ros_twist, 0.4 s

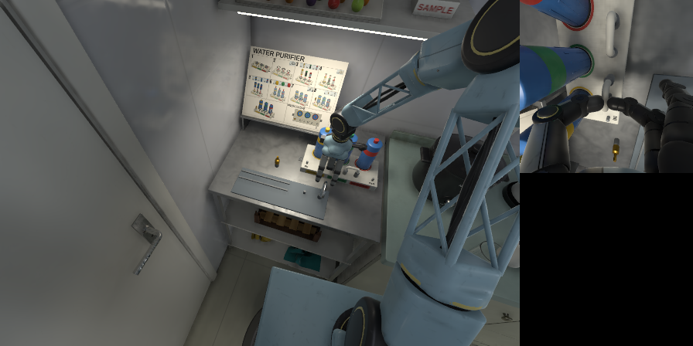R 699 95 898, 20 -2 -98, -98 8 -20, 4, tips 0 -16 159, 30 97 175, 0 11 161, -30 97 175. Base. Camera 11 222 1674, 57 15 -81, 25 -97 0

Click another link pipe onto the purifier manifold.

twist: {linear: {x: -0.001, y: 0.001, z: -0.018}, angular: {x: 0.00, y: 0.00, z: 0.00}}
gripper: {position: 0.000}
thumb: {thumb_x: 0.000, thumb_y: 0.000, thumb_z: 0.000}
index: {index_x: 0.000, index_y: 0.000, index_z: 0.000}
middle: {middle_x: 0.000, middle_y: -0.003, middle_z: -0.003}
ring: {ring_x: 0.000, ring_y: -0.003, ring_z: 0.002}
cmd_vel: {linear: {x: 0.000, y: 0.000}, angular: {z: 0.000}}
